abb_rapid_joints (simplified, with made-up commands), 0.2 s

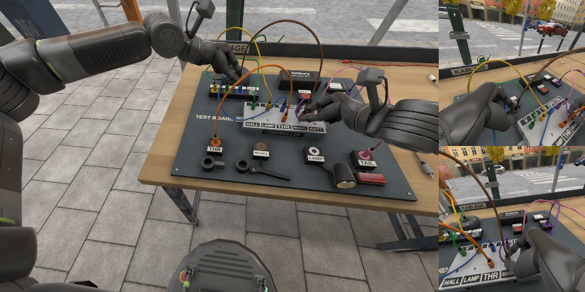R joints 112 68 -107 128 45 -48 118, 517 -180 75, 26 61 -75, 92 -38 1, 1, tips 15 35 124, 17 57 126, 7 45 64, -10 43 57, -22 42 52. L joints 108 38 -95 91 98 -37 55, 595 17 129, -14 -65 -74, -98 21 0, 1, tips 15 -36 125, 16 -59 127, 7 -44 65, -10 -42 59, -21 -41 53. Torso joints 188. Base. Camera 149 9 419, 57 9 -82, 12 -99 -2
T_ROB_R: MoveAbsJ [112.1,67.6,-107.0,128.1,44.9,-47.6,117.8], v10, fine, tool0;
T_ROB_R: g_MoveTo 0.7;
T_ROB_R: Set_thumb [15.0,35.2,124.5];
T_ROB_R: Set_index [17.2,56.9,126.1];
T_ROB_R: Set_middle [6.8,44.9,64.5];
T_ROB_R: Set_ring [-9.7,42.8,57.1];
T_ROB_R: Set_little [-21.9,41.6,51.7];
T_ROB_L: MoveAbsJ [108.3,37.7,-95.3,91.1,98.2,-36.5,55.0], v10, fine, tool0;
T_ROB_L: g_MoveTo 0.5;
T_ROB_L: Set_thumb [14.6,-35.9,124.7];
T_ROB_L: Set_index [15.5,-58.8,126.6];
T_ROB_L: Set_middle [6.7,-44.2,65.0];
T_ROB_L: Set_ring [-9.7,-41.9,58.5];
T_ROB_L: Set_little [-21.2,-41.3,53.1];
Set_torso [187.5];
Set_base [0.0,0.0,0.0];

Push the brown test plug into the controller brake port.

T_ROB_R: MoveAbsJ [111.6,66.8,-107.1,128.3,43.4,-49.0,118.6], v30, fine, tool0;
T_ROB_R: g_MoveTo 0.0;
T_ROB_R: Set_thumb [16.9,56.9,116.5];
T_ROB_R: Set_index [19.1,36.2,117.1];
T_ROB_R: Set_middle [6.9,44.7,63.7];
T_ROB_R: Set_ring [-10.7,42.7,56.2];
T_ROB_R: Set_little [-21.6,41.2,52.0];
T_ROB_L: MoveAbsJ [108.2,37.7,-95.3,91.0,98.2,-36.5,54.9], v10, fine, tool0;
T_ROB_L: g_MoveTo 0.0;
T_ROB_L: Set_thumb [15.3,-44.4,122.2];
T_ROB_L: Set_index [16.8,-50.0,124.0];
T_ROB_L: Set_middle [6.7,-44.1,64.7];
T_ROB_L: Set_ring [-9.8,-41.9,58.5];
T_ROB_L: Set_little [-20.8,-41.3,53.3];
